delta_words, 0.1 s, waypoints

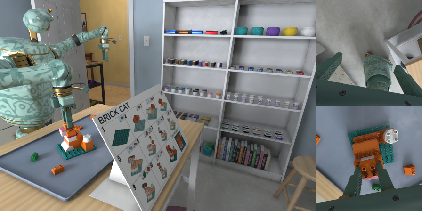R -359 343 720, 1 100 0, 66 -1 -75, 30. L -417 187 1585, -1 100 0, 42 1 -91, 110. Base. Camera 462, 1 34 94, 100 -2 0

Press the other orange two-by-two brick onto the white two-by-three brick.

R up 6 tipleft 1 close 10 L right 1 down 1 tipaway 0 B500500500
